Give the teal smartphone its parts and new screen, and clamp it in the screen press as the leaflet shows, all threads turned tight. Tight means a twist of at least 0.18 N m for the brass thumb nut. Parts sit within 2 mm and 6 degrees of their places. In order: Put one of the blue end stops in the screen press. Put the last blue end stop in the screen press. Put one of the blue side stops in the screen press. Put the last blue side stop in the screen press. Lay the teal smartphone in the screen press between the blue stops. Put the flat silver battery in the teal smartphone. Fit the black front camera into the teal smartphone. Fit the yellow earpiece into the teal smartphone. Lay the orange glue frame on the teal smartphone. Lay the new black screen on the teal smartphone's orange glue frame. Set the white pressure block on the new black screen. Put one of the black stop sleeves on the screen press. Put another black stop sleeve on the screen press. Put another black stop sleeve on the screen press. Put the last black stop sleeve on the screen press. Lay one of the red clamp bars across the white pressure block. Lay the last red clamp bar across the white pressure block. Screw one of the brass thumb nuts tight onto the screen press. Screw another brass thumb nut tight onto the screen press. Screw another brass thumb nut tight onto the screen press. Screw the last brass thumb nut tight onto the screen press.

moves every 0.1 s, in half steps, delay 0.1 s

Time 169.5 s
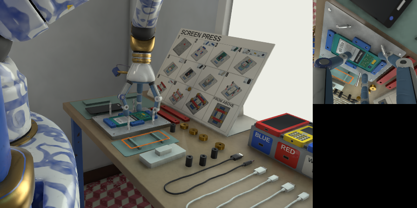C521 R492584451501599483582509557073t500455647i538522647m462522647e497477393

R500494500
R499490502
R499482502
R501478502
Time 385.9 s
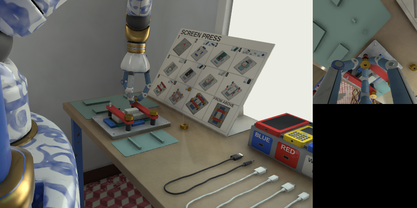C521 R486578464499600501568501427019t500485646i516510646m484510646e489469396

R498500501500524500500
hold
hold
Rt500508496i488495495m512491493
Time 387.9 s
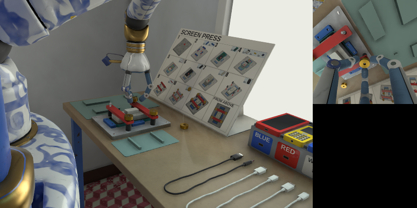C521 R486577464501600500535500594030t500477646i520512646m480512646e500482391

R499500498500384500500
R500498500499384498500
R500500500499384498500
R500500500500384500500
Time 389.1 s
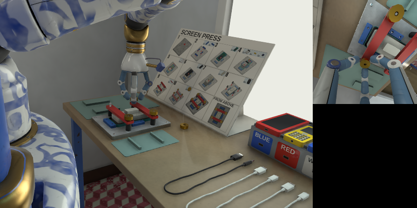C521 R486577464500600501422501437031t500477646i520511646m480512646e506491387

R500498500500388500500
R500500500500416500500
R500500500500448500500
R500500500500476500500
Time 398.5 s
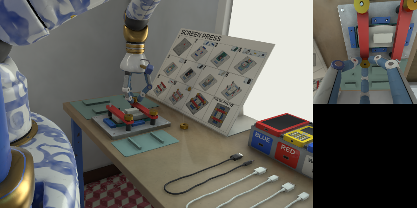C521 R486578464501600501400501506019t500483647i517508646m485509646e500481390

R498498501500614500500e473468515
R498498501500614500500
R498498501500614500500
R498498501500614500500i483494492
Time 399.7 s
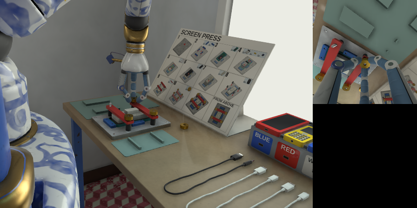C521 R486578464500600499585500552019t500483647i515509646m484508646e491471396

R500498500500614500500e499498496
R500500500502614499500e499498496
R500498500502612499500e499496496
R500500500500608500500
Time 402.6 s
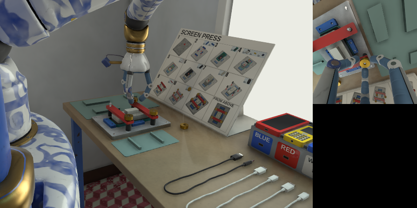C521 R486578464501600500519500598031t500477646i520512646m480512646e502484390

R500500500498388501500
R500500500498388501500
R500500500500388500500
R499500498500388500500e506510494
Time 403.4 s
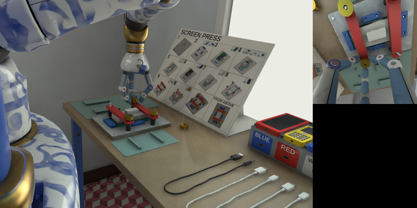C521 R486578464501600501400501509031t500477646i520512646m480512646e506491388

R500500500500388500500e503504497
R500500500500386500500e498494501
R500498500500386500500
R498498501500394500500
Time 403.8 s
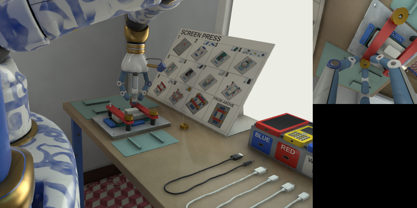C521 R486578464500600501427501432031t500477646i520512646m480512646e506490388

R500500500501420502500
R500500500500448500500
R502500499500476500500
R500500500500492500500
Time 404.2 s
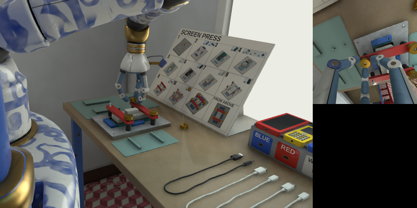C521 R486578464499600501479501402031t500477646i520512646m480512646e507493387

hold
hold
R500500500500504500500t500505500i496498500m504497500
R500500500500506500500
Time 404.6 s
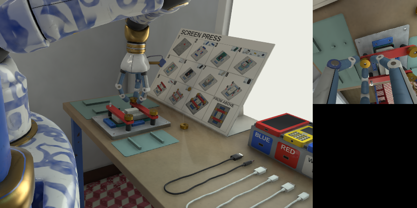C521 R486578464499600501483501401031t500477646i520512646m480512646e507493387

R500500500500508500500t500505500i496498500
R500498500500516500500t500505500i498499500m504498500
R500498500500536500500t500501500m501499500
R500500500500558500500t500505497i492496496m507496496
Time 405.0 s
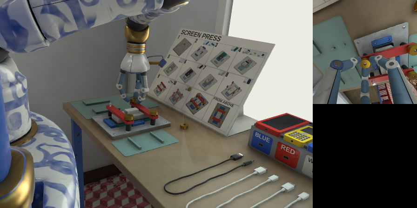C521 R486578464499600501476501403023t500482647i518510647m483510647e507493387

R500500500500582500500t500509495i487493493m511492493
R500500500500600500500i487493493m512492493
R500498500499610498500t500510495i486493493m512491493
R500498500499612498500t500511495i484492492m514490492
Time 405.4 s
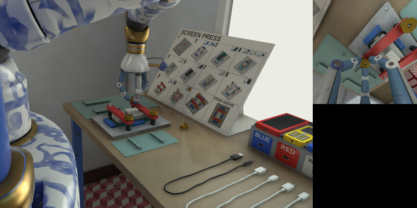C521 R486578464500600502427501432020t500483646i517509646m485510646e505489388

R500498500500612500500
R500498500500612500500
R498498501500612500500i484493492
R498498501500612500500
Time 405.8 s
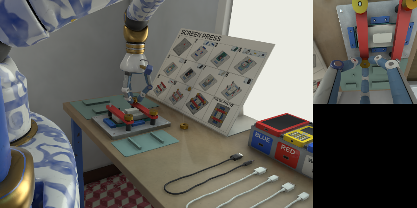C521 R486578464501600501400501508020t500483646i516509646m485510646e502483390

R500498500500612500500
R500498500500612500500
R500498500500612500500
R498498501500612500500
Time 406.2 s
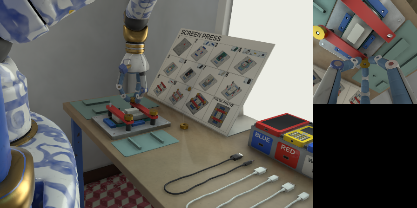C521 R486578464501600500439501579020t500483646i516509646m485509646e498478392

R498498501500612500500
R500498500500612500500
R500498500500610500500
R500498500500610500500e485488507
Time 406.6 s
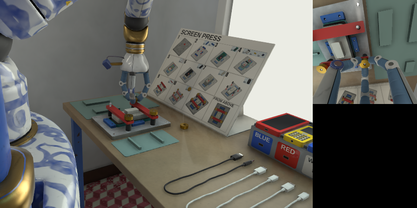C521 R486578464501600499518501598020t500483646i516509646m485509646e493473395

R500498500500612500500t500512494m514489492e498498501
R500498500500612500500e500498500
R500498500500612500500e501500498
R498498501500612500500e499498498
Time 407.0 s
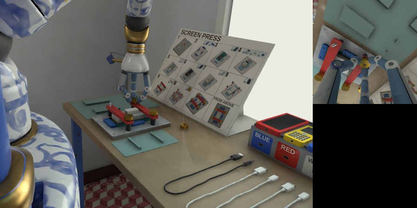C521 R487578464500600499584501554020t500483646i516509646m484509646e491471395

R500498500500612500500e499498498
R500498500500612500500e503500497
R498498501500612500500
R498500501500606500500e483484505
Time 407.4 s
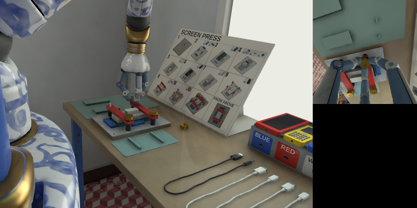C521 R487578464499600500596501474020t500483646i515509646m484509646e492472395

R496500501500582500500
R498498501500550500500
R498498501500524500500
hold
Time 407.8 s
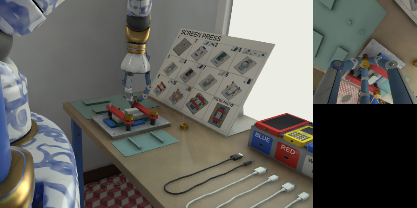C521 R487578464499600500564501423020t500483646i515510646m484509646e488469396

hold
R496500501500496500500t500508496i488494494m512492493
R498500501500494500500t500503499i496498498m504497498
R498498501500490500500t500499500i501500500m499500500
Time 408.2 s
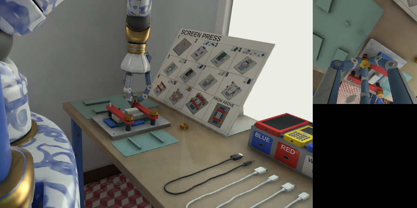C521 R487578464499600500562501421020t500483646i516510646m484509646e488469396

R498498501500484500500t500498500i501500500m499500500
R498500501500464500500t500498500i501500500m499500500
R500500500500442500500t500498500i501500500m498501500
R501500498500418500500t500498500i502501500
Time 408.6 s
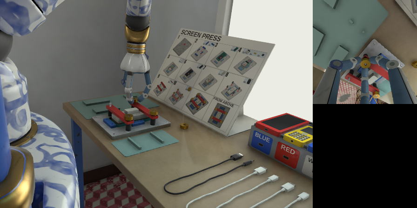C521 R486578464499600500573501431024t500481646i518511647m482510647e489469396

R502498499500398500500
R500500500500390500500t500499500i501500500m499501500
R502500499500388500500t500498500
R501500498500388500500i501500500
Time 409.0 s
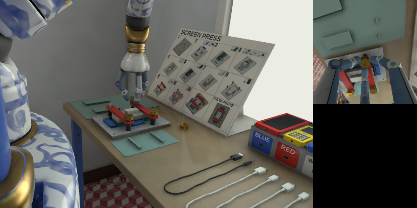C521 R486578464499600499600500495028t500479646i519512647m481511647e494474394

R500500500500390500500
R500500500500390500500t500499501
R500500500500388500500
R500500500500388500500
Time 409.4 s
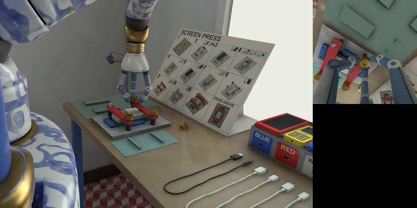C521 R486578464501600499572500570030t500477646i520512647m480512647e499479392

R500500500500388500500
R500500500500390500500
R500500500500390500500
R502500499500388500500
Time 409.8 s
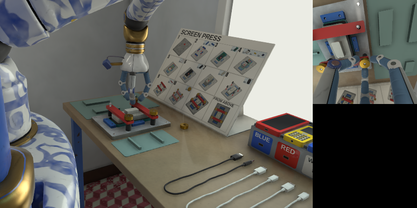C521 R486578464501600500496500600030t500477647i520512647m480512647e502485390

R500500500500388500500
R500500500499388498500
R500500500499388498500
R500500500500388500500e501502498
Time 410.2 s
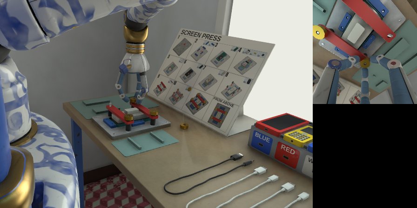C521 R486578464502600501424501565030t500477647i520512647m480512647e505489388

R500500500498390501500
R498498501500390500500e504508499
R498500501500388500500e499496498
R500500500500388500500
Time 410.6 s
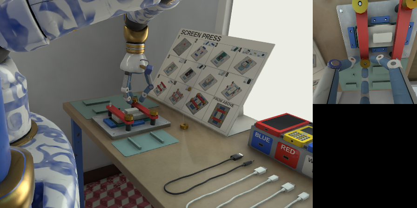C521 R486578464501600501401501487030t500477647i520512647m480512647e506491388

R498500501500388500500e499496498
R500500500500388500500e499496498
R500498500500394500500
R500500500500420500500
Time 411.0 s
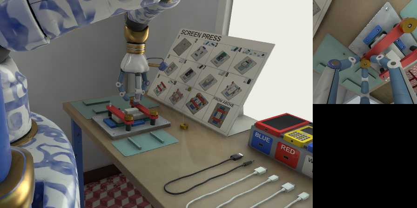C521 R486578464500600502443501418030t500477647i520512647m480512647e506490388

R500500500500450500500
R500500500500476500500
R500500500500492500500
hold
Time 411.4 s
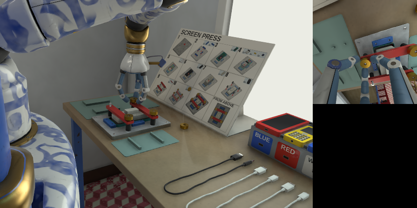C521 R486578464500600501481501402030t500477647i520512647m480512647e507493388

R500498500
hold
hold
R500500500500502500500t500506500i496497500m504497500
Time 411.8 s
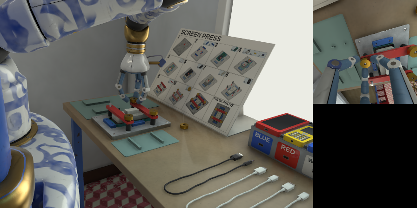C521 R486578464500600501482501402030t500477647i520512647m480512647e507492387

R500500500500504500500
R500500500500508500500t500506500i496497500m505497500
R500500500500516500500t500506500i499500500m501500500
R500500500500536500500t500504498i495497498m505497498
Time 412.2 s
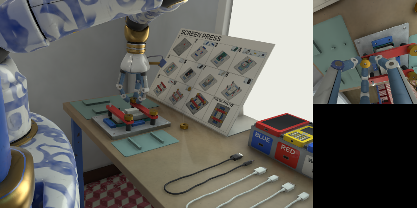C521 R486578464500600501477501403023t500482647i518510647m483510647e506492387

R500500500500558500500t500508495i488494494m511493494
R499500498500580500500t500512493i482491490m517489490
R500500500500598500500t500513493
R500498500500606500500
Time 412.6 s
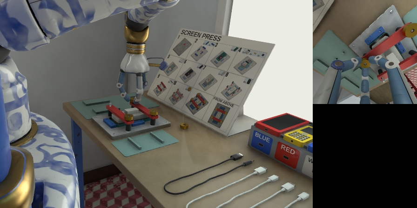C521 R486578464500600501435501424020t500483646i516509646m485510646e505490388

R500498500500608500500m515489491
R500498500500606500500t500512494
R498498501500606500500
R498498501500606500500
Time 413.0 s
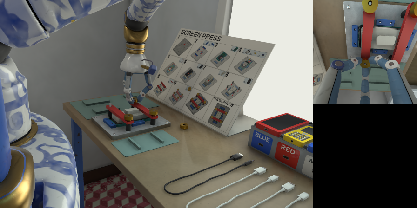C521 R486578464501600501400501494020t500484646i516509646m485510646e502484389

R498498501500608500500
R498498501500608500500
R498498501500606500500
R500498500500606500500
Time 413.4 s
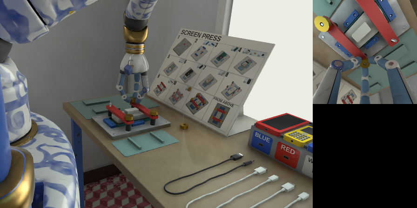C521 R486578464502600501426501567020t500483646i516509646m485509646e499479392

R498498501500608500500
R498498501500608500500
R498498501500608500500
R498498501500608500500i485492493
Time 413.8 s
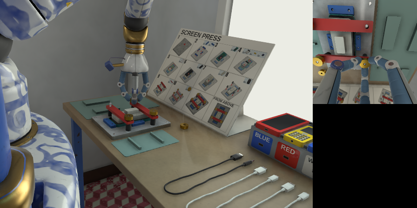C521 R486578464501600499497501600019t500483646i515509646m484509646e494474394

R498498501500606500500e489490505
R500498500500606500500e500500500
R500498500500602500500e500500500
R498498501500578500500
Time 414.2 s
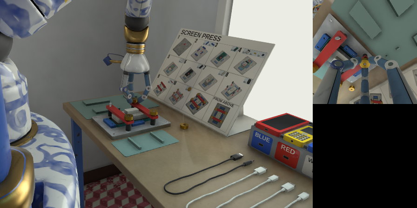C521 R487578464501600499569500573020t500483646i516509646m485509646e491472395

R498498501500550500500i485492491m514489491e499498498
R498498501502524499500
R498498501502508499500
hold
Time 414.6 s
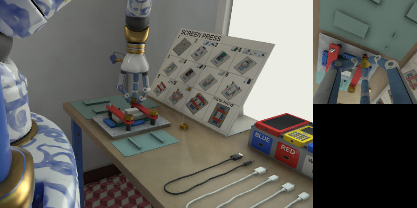C521 R487578464500600499588500547020t500483646i516508646m485509646e491471395

hold
R498498501500514500500t500516492i481490489m518485488
R498498501500532500500t500525485i471485479m528480478e506504498
R498498501500548500500t500528482i467482474m531478473
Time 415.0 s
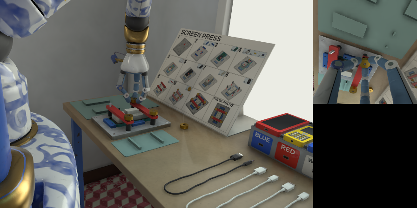C521 R487578464501600499592500539019t500483646i516508646m485509646e491471395

R499498502501560502500
R499498502500566500500e500500500
R499498502500564500500m530476474e505506496
R499498502500556500500
